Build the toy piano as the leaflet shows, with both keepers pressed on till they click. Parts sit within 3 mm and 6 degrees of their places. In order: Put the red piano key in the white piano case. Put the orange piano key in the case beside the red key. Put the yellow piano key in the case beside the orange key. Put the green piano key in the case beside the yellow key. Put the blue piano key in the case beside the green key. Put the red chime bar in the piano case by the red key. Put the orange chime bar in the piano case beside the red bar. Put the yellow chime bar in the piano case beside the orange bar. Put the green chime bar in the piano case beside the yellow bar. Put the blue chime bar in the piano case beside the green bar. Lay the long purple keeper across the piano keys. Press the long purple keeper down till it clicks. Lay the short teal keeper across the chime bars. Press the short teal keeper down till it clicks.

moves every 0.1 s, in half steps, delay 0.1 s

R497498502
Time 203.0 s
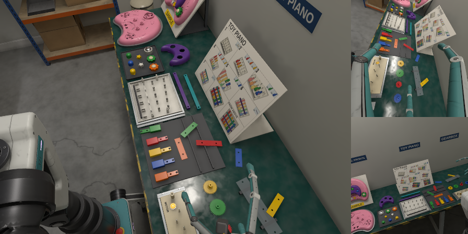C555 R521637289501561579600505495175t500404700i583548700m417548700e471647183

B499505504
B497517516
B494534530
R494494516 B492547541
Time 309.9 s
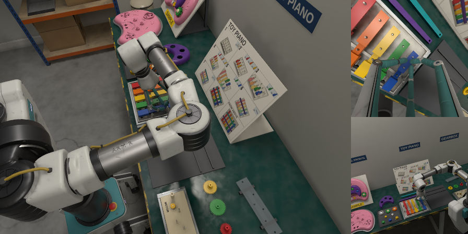C555 R476689402528596501544488411011t500487698i506504696m490512698e500612324

R498500501t500498500i507504502m497496500
Rt500492501i512507503m492499501
Rt500490501i512506502m490500501
Rt500490501m490501501
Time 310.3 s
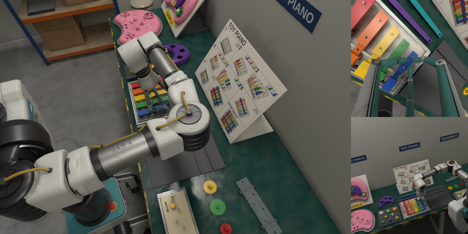C555 R476689402528596501544488411027t500479699i517510699m484511699e500612324

Rt500496501i503502501m493501501
R498490501m495501501
R498474501t500501500m499500500
R503462510501514502500t500499500i501501500m500501500
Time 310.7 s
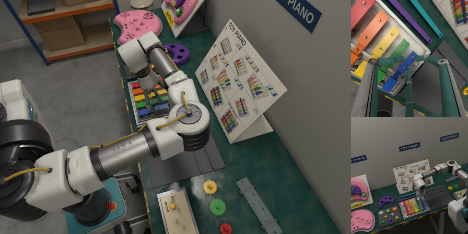C555 R476688402528596501545488411037t500476700i521512700m477512700e500612324

R511458523503538505500m501500500
R523468542503568510500t500499500
R532482558504592513500m501500500
R539494568506608517500
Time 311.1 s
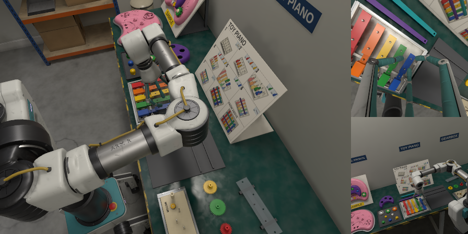C555 R479683406523597495519491402038t500475700i522513700m478512700e498611329

R543500571510614515500
R544502570511618515500
R544504568514618511500
R543504566516620510500
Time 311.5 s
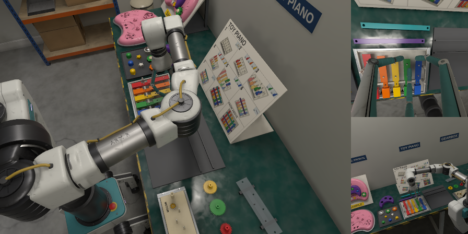C555 R485684417510599490460494408038t500475700i522513700m478513700e494615336

R543506566519620507500
R541508562518616505500
R537516558517606503500
R530526548514586502500
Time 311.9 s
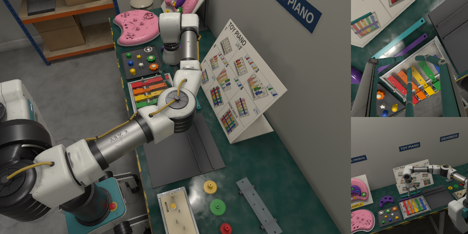C555 R491685427501600495415498448038t500475700i522513700m478513700e491617341

R520534533511560499500
R511534519506536499500
R502524508
hold
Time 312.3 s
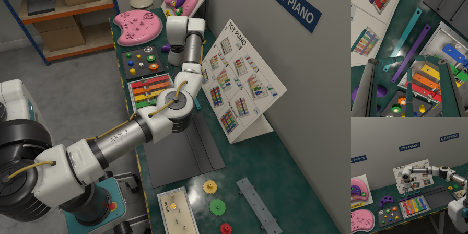C555 R494690431500600499404500472038t500475700i522513700m478513700e490620342

hold
hold
hold
R500510500t500503499i497498499m504498499
R502520499t500508498i491494497m509495497
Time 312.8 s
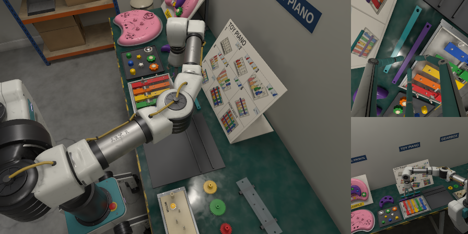C555 R494691431500600500404500473036t500475699i521513699m479512699e490621342

R502528499t500502499i498498499m502499499
R502528499t500498501i502501501m498501501
R501524502
R503520501m498501501
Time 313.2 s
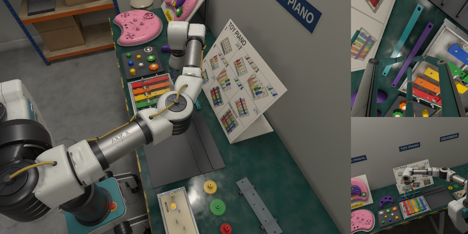C555 R495695431500600500404500473032t500477699i519511699m481511699e490623342

hold
hold
hold
Rt500503500i498499500m502499500
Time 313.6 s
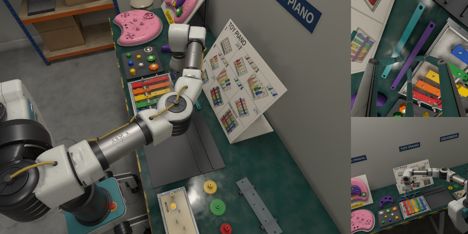C555 R495697431500600500404500473033t500476700i520511699m480511699e490624342

Rt500509500i493496500m507496500
Rt500502500i498499500m502499500
Rt500506498i492495498m508495498
Rt500508497i490494496m511494496
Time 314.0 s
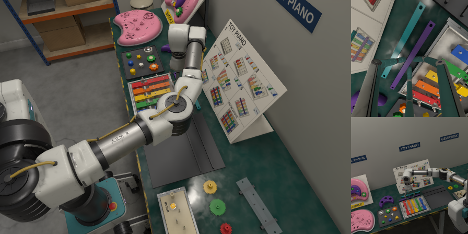C555 R495697431500600500404500473023t500482699i515509699m485509699e490624342

Rt500509498i490494497m511494497
Rt500509498i494495498m506495498
Ri497494499m502494499
hold
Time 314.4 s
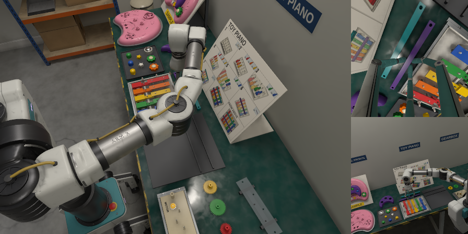C555 R495697431500600500404500473015t500483699i510508698m490508698e490624342

R498498501t500508498
Ri495495498m505495498
R498496501
R496482502
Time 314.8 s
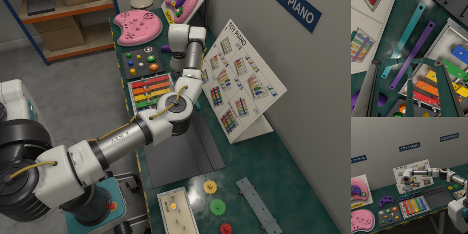C555 R495697431500600500404500473015t500483699i509508698m490508698e490624342

R496462500
R485434496
R469414491
R430422478
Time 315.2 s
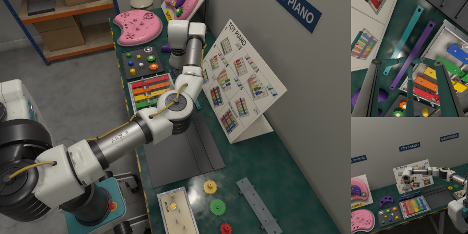C555 R494690431500600500404500473015t500483699i509508698m490508698e491620341

R392442465
R360468454
R347484449
R350492450
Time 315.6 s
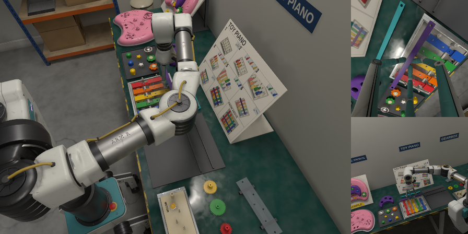C555 R476683425501600500404501473015t500483699i509508698m491508698e493618338

R361498456
R391506463499500503500
R421514474
R455512484
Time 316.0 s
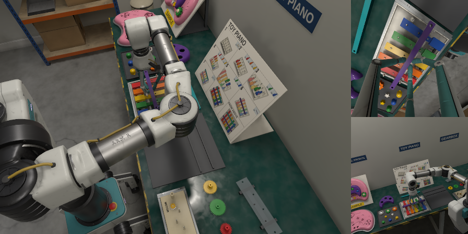C555 R459683419501600500404501473015t500483699i509508698m491508698e493619338

R477508493
Ri496494498m504494498
hold
hold
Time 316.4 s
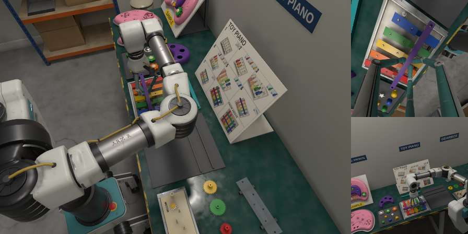C555 R455685418500600500404500473015t500483699i509508698m490508698e493621338

hold
R498502501499500494500
R497508499501500488500
R497510499
R496510500
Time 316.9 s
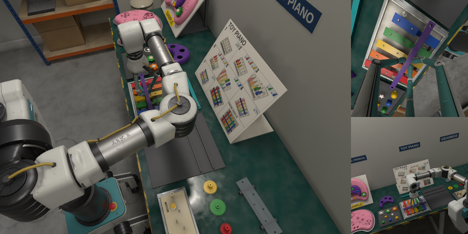C555 R456686418503600500404503473015t500483699i509508698m490508698e493620339

R498510501
R496512502
R498514501
R498514501
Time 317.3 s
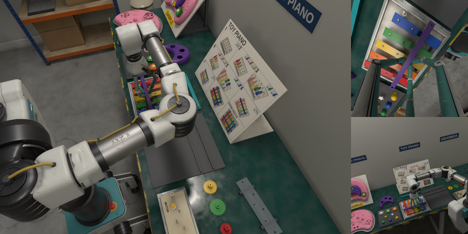C555 R456688418505600500404504473015t500483699i509508698m490508698e493621339

R498510501
hold
hold
hold
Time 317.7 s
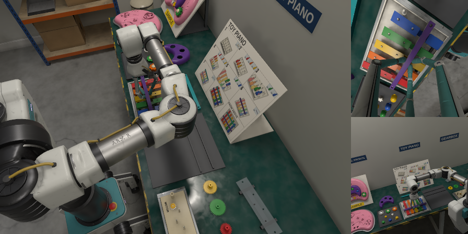C555 R456689418505600500404504473015t500483699i509508698m490508698e493622339

Rt500506498i497495498m503495498
Rt500502499i499498499m501498499
Rt500499500i501500500m499500500
Rt500499500i501501500m499501500
Rt500499500i502501500m498501500
Rt500498500i502501500m497501500
Rt500495500i506503501m494503501
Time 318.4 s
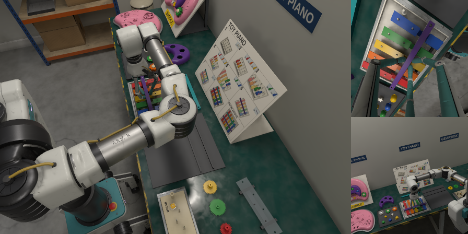C555 R456689418505600500404504473019t500481699i511509698m489509698e493622339

Rt500496500i507502501m493502501
Ri506502501m494502501
Ri504501501
hold
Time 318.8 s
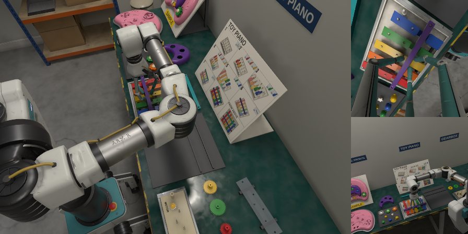C555 R456689418505600500404504473032t500477699i519512699m481512699e493622339

R498490501501500502500m499500500
R498480501500500504500
R500472500499500507500
R500470500499500507500
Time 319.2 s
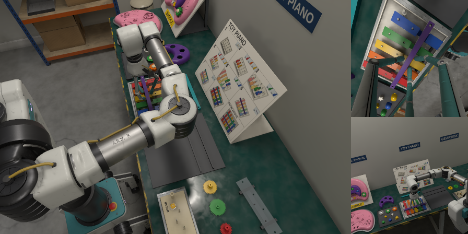C555 R456687418503600500404503473033t500477699i519512700m480512699e493621338

R498476501499500507500
R499484503
R506492504
R513498505
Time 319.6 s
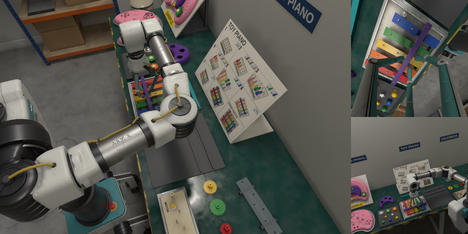C555 R456684418500600500404500473033t500477699i519512700m480512699e493620338

R519500507
R521502508
hold
R509500505
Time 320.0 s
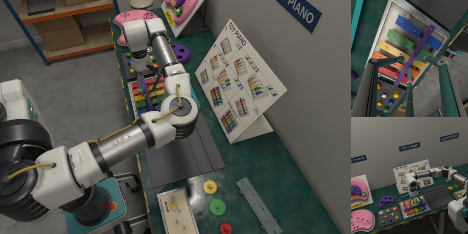C555 R459685419499600500404499473033t500477699i519512700m480512699e493620337

hold
hold
hold
R496508502
R496516502
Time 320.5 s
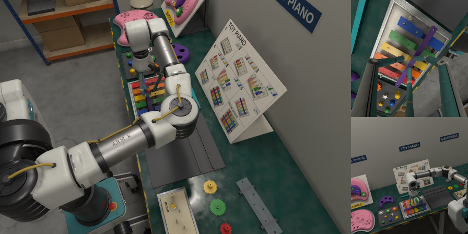C555 R460685419500600500404500473033t500477699i519512700m480512699e493620337

R496524500
R498524501
R498528501i501500500
R498532501m499501501
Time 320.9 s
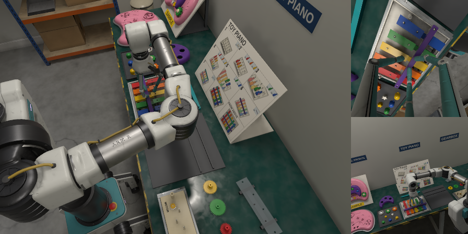C555 R459687419499600500404499473033t500477699i520511698m480511698e493622337

R500532500i501500502
R500530500m498501503
Ri500502503m498502503
Ri501502504
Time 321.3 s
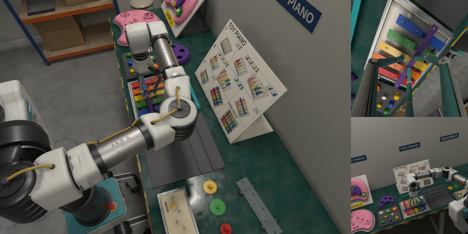C555 R459687419499600500404499473032t500477699i520510697m481510697e493622337

Ri501503504m498503504
hold
R503528501i501504504m497504504
R503516501i501504504
R503500501t500498500i502505504m494506504
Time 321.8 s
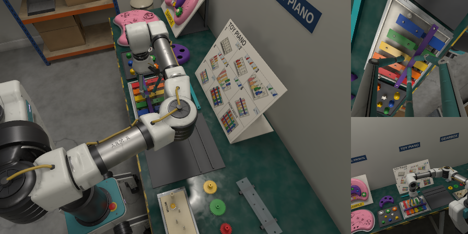C555 R459687419499600500404499473032t500477699i520510698m481510698e493622337

R512482503i503505504
R529466506m494505503
R564466514501502497500i505503502m494503502
R601474521i501499499m500499499
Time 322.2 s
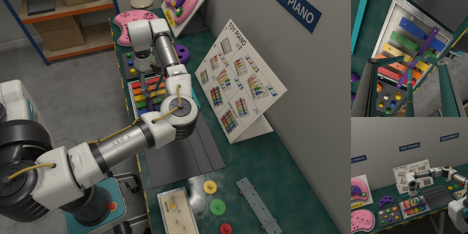C555 R463683420499600500404499473042t500475699i523516702m475516702e494620337

R629490525i499497497m502497497
R646502528
R653506529m501498499
R652510529501502497500
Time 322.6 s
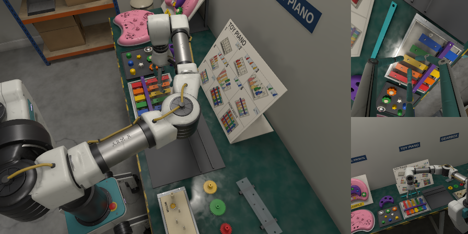C555 R484683424499600500404499473038t500475699i522513699m477513700e494618336

R636522526
R614534521
R578544514
R546544509
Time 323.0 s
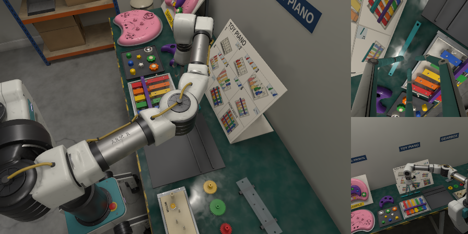C555 R503687428500600500403500474038t500475699i522513699m478512700e493618339

R520532506
hold
R499506503
hold
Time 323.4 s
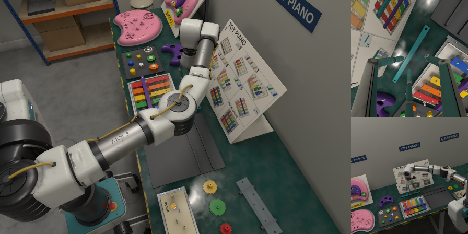C555 R506691428500600500403500474038t500475699i522513699m478512700e492620340

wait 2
R495510507
R492522515
R493532517
R494534512
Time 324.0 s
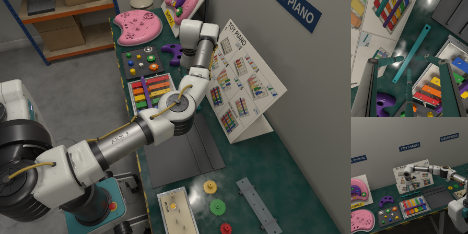C555 R506693429500600500403500474038t500475699i522513699m478512700e491621341

R496524506
hold
hold
Rt500503500i498499500m503499500
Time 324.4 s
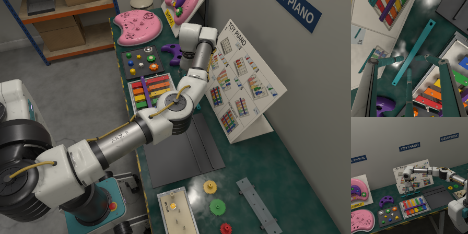C555 R506697431500600500403500474038t500475699i522513699m478512700e490623342

Rt500508500i493496500m508496500
Rt500512500i490494500m511494500
Rt500502499i497498499m503498499
Rt500505498i493496497m507496497
